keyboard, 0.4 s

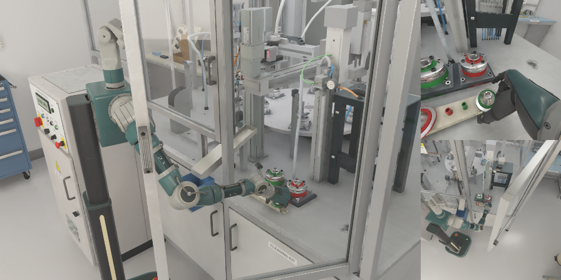R 255 993 1439, 3 86 50, 100 -3 -1, 60, tips 15 -4 125, 15 97 125, 6 44 74, -10 40 66, -21 39 59. Base. Camera 1034, -2 43 90, 100 5 0

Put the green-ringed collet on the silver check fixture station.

> a1 f8 x24 thumb 0 14 0 index 0 -13 0
